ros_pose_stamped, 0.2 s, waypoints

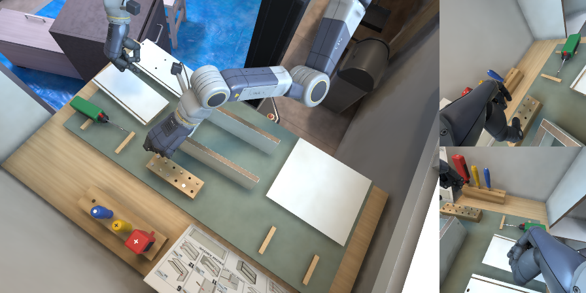R 489 -206 186, -12 42 -90, 95 -19 -22, 0, tips 21 44 80, 17 48 125, 6 43 75, -10 40 67, -23 39 59. L 633 24 195, 2 0 -100, -90 43 -2, 24, tips 16 -18 107, 17 -70 108, 6 -44 74, -10 -40 67, -21 -39 60. Base. Camera 786 240 840, -33 -14 -93, -55 83 7
right_pose: {position: {x: 0.4891, y: -0.2064, z: 0.1857}, orientation: {x: -0.768, y: -0.598, z: -0.083, w: 0.211}}
right_gripper: {position: 0.0000}
right_thumb: {thumb_x: 0.0214, thumb_y: 0.0442, thumb_z: 0.0802}
right_index: {index_x: 0.0172, index_y: 0.0480, index_z: 0.1246}
right_middle: {middle_x: 0.0059, middle_y: 0.0432, middle_z: 0.0746}
right_ring: {ring_x: -0.0096, ring_y: 0.0401, ring_z: 0.0666}
right_little: {little_x: -0.0226, little_y: 0.0386, little_z: 0.0594}
left_pose: {position: {x: 0.6325, y: 0.0242, z: 0.1945}, orientation: {x: -0.533, y: 0.846, z: -0.005, w: 0.007}}
left_gripper: {position: 0.0242}
left_thumb: {thumb_x: 0.0161, thumb_y: -0.0178, thumb_z: 0.1073}
left_index: {index_x: 0.0168, index_y: -0.0704, index_z: 0.1078}
left_middle: {middle_x: 0.0061, middle_y: -0.0436, middle_z: 0.0744}
left_ring: {ring_x: -0.0100, ring_y: -0.0398, ring_z: 0.0667}
left_little: {little_x: -0.0210, little_y: -0.0388, little_z: 0.0597}
base: {forward: 0.0000, left: 0.0000, turn_left: 0.000}

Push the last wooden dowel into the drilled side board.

right_pose: {position: {x: 0.4661, y: -0.1889, z: 0.1827}, orientation: {x: -0.795, y: -0.542, z: -0.081, w: 0.259}}
right_thumb: {thumb_x: 0.0213, thumb_y: 0.0441, thumb_z: 0.0800}
right_index: {index_x: 0.0173, index_y: 0.0480, index_z: 0.1250}
right_middle: {middle_x: 0.0059, middle_y: 0.0431, middle_z: 0.0750}
right_ring: {ring_x: -0.0096, ring_y: 0.0402, ring_z: 0.0665}
right_little: {little_x: -0.0223, little_y: 0.0383, little_z: 0.0600}
left_pose: {position: {x: 0.6695, y: 0.0226, z: 0.1656}, orientation: {x: -0.503, y: 0.864, z: -0.001, w: 0.005}}
left_gripper: {position: 0.0141}
left_thumb: {thumb_x: 0.0169, thumb_y: -0.0266, thumb_z: 0.1063}
left_index: {index_x: 0.0168, index_y: -0.0675, index_z: 0.1072}
left_middle: {middle_x: 0.0060, middle_y: -0.0438, middle_z: 0.0748}
left_ring: {ring_x: -0.0100, ring_y: -0.0399, ring_z: 0.0666}
left_little: {little_x: -0.0207, little_y: -0.0388, little_z: 0.0597}
base: {forward: -0.0001, left: -0.0001, turn_left: 0.000}
